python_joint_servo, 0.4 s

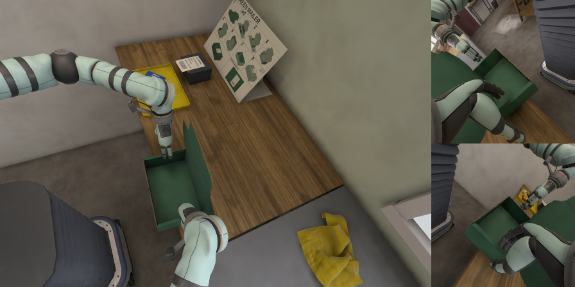R joints 60 46 -46 90 113 -89 -12, 509 -130 875, -5 -12 -99, 10 99 -13, 28, tips 12 19 104, 17 60 106, 4 60 105. L joints 67 44 -51 83 117 -97 -15, 528 134 887, -1 26 -97, 3 97 26, 76, tips 13 5 104, 18 -83 106, 4 -83 105. Torso joints 229. Base. Camera 446 -250 1557, 32 42 -85, 90 -41 14
right.servo_j([1.042, 0.807, -0.799, 1.572, 1.975, -1.554, -0.206])
right.gripper.move(0.028)
right.move_thumb(0.012, 0.019, 0.104)
right.move_index(0.017, 0.060, 0.106)
right.move_middle(0.004, 0.060, 0.105)
left.servo_j([1.178, 0.763, -0.884, 1.453, 2.034, -1.696, -0.265])
left.gripper.move(0.076)
left.move_thumb(0.013, 0.005, 0.104)
left.move_index(0.018, -0.083, 0.106)
left.move_middle(0.004, -0.083, 0.105)
torso.move(0.229)
base.move(0.000, 0.000, 0.000)

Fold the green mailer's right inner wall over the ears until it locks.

right.servo_j([1.041, 0.807, -0.799, 1.571, 1.975, -1.553, -0.207])
left.servo_j([1.194, 0.781, -0.903, 1.426, 2.084, -1.769, -0.314])
left.gripper.move(0.075)
left.move_thumb(0.012, 0.005, 0.104)
left.move_middle(0.003, -0.083, 0.105)
